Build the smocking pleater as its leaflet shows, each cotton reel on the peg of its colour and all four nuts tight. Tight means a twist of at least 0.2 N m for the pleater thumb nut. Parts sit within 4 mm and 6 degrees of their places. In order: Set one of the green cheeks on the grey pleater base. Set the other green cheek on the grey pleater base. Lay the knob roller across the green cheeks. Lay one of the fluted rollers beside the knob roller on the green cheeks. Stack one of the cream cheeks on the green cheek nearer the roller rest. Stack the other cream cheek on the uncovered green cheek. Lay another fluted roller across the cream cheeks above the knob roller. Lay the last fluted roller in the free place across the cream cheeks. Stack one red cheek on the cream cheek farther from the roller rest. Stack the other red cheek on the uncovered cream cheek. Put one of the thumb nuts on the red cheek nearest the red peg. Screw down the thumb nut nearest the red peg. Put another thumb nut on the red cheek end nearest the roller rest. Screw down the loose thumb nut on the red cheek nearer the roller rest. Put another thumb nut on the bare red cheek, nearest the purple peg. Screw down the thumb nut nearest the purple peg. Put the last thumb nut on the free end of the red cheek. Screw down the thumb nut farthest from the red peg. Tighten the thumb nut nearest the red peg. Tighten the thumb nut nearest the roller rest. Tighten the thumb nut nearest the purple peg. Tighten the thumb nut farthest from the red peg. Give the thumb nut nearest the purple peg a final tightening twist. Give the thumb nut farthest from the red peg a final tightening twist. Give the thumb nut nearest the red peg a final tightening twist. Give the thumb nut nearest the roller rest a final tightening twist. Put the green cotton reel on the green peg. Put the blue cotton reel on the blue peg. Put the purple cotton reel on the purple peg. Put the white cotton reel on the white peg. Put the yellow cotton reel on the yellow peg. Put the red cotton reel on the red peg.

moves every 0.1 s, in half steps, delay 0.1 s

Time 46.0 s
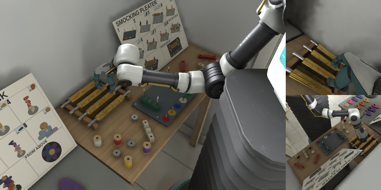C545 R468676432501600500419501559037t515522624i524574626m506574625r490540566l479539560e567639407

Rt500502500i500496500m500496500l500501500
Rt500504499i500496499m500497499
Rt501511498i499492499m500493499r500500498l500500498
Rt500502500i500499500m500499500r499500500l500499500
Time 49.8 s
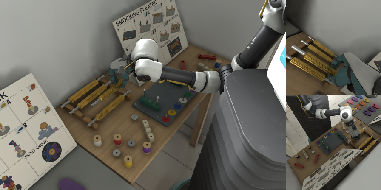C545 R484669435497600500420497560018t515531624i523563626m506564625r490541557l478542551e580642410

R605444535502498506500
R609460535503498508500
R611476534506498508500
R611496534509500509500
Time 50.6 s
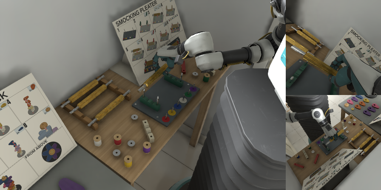C545 R525665449486599508420483558018t515530624i523563626m506564625r490542556l478542551e629625443

R522562514
R504544505504502502500
R496526501
R497512500
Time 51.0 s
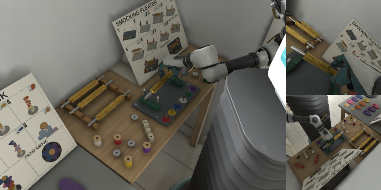C545 R529677452483598512421479558018t515530624i523563625m506564625r490542556l478542551e636623441

hold
hold
hold
hold
hold
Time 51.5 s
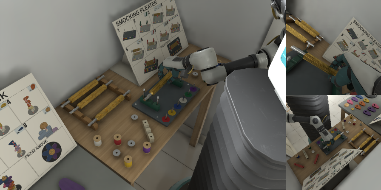C545 R529679453483598512421479558018t515530624i523563625m506564625r490542556l478542551e636624439

hold
R498494497
R496494495
hold
R498494497
hold
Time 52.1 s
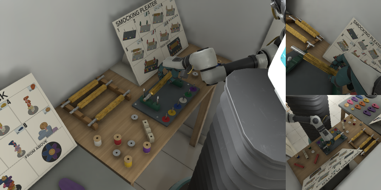C545 R529679452483598512421479558018t515530624i523563625m506564625r490542556l478542551e636624439

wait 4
R498496497
R496500498500502500500
R496504498
R499504498
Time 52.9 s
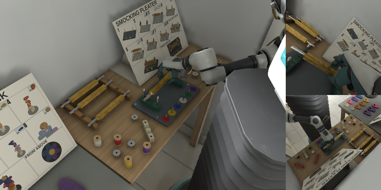C545 R529679452483598512422479558018t515530624i523563625m506564625r490542556l478542551e635624438

R500504497
R500506497t504522492i499489496m499491496r500501499
R499506498
R499506498
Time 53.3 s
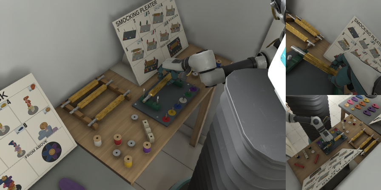C545 R529681453483598512422479559018t515530624i524563625m506564625r490542556l478542551e635625437

R498504497
R498504497
R499504498
R499506498
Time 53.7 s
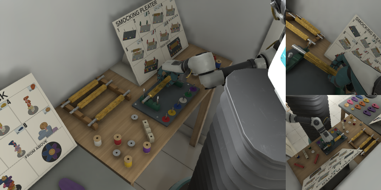C545 R529684452483598512422479559018t516530624i524563625m506563624r490543556l478542550e635626435

hold
R498498497
hold
hold
R499500498t501511497i499494498m500495498
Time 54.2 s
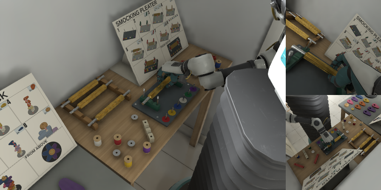C545 R529685453483598513422479559018t516531624i524563625m506563624r490543556l478542550e635627435

Rt500499500i500499500m500499500
Rt500498500i500502500m500502500
Rt500496500i500504500m500504500
Rt500493500i500509500m500508500r500499502l500499501
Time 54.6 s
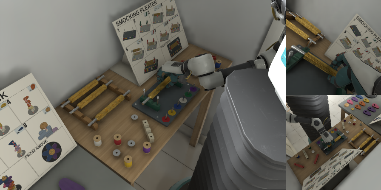C545 R529685453483598513422479559022t515528624i524565626m506565624r490543556l478542550e635627435

Ri500507500r500498506l501498505
Rt500496500m500504501r500499504l500499504
Ri499501500r500497504l501498504
Rr500499505l500499504
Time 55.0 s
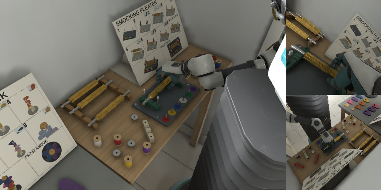C545 R529685453483598512422479559035t515522624i524572625m506572625r490541560l478540554e635627435

Rm501500500l500499504
Rr500501503
Rr500500502l501500502
hold
R500496497
R502480496
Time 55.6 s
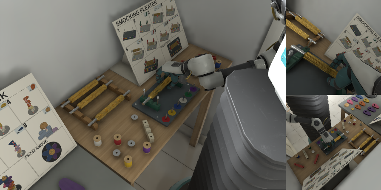C545 R529685453483598512422479559036t515521624i523572626m507572625r490540566l479539559e635627435

R503460493
R499448491
R487446489t500501500i500499500
R454460484499500498500t500505499i500497499m500497499r500500499l500500499
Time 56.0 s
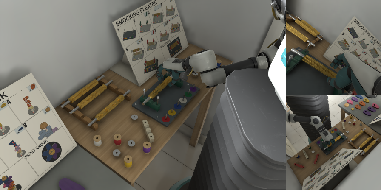C545 R529679452483598512422479559036t515521624i523572626m507572625r490540566l479539560e636625437

R418476478498500497500t500501500i500499500m499500500r499500500l499500500
R391490472496500495500t500504500i500498500m500498500r500500499l500500499
R382496467t500499500i500501500m500500501r500500501l500500501
R379498466499500496500t500499500
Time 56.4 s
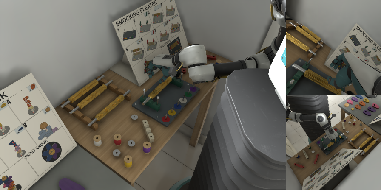C545 R516674448485598511422481559032t515524624i523570625m506571625r490540566l478539559e623634430

R381498468498498497500i500501500
R382496470498498497500
R382496470498500497500
R381496468498500497500
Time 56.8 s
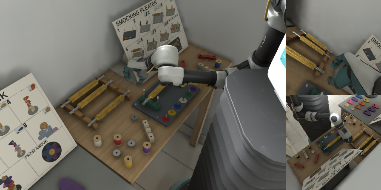C545 R492674442488599509421484559032t515523624i523571625m506571626r490540567l479539560e597643417

R381496468498500497500
R386498469498500497500
R393498471498500497500
R415502478
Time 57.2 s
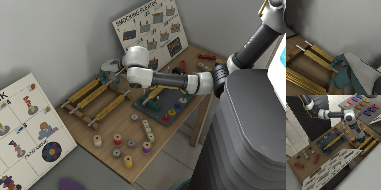C545 R469674436491599507420488559033t515523624i523571625m506571626r490540567l479539560e572640408

R439506480497500500500
R467510489
R486510495
hold
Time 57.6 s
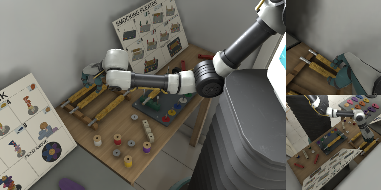C545 R455676432492600506420490559033t515523624i523571625m506571626r490540567l479539560e558635405

hold
hold
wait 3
R504496499
hold
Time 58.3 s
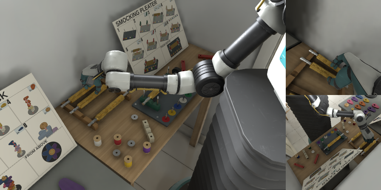C545 R454677432492599506420490559033t515523624i523571625m506571626r490540567l479539560e558635405

hold
hold
R503510500502498499500
R501526502
R500542503500498500500
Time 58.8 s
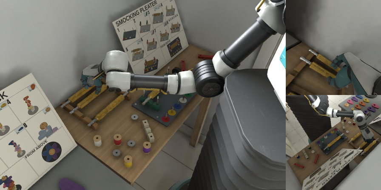C545 R455678433492599506420490559033t515523624i523571625m506571626r490540567l479539560e558635405

R498546504
R498538504
R498524501
R500510500
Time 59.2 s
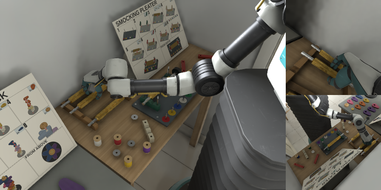C545 R454687434492600506419490558033t515523624i523571625m506571626r490540567l479539560e557635405

hold
hold
Rt500504500i500496500m500495500
hold
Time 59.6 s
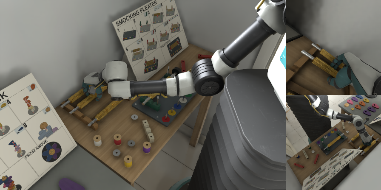C545 R454689434492599506419490558032t515523624i523571625m506570626r490540567l479539560e557634406

Ri500495500m500494499
Rt500503500i500495500m500494499
Rt500503500i500495500m500499499
Rt500503500i500495500
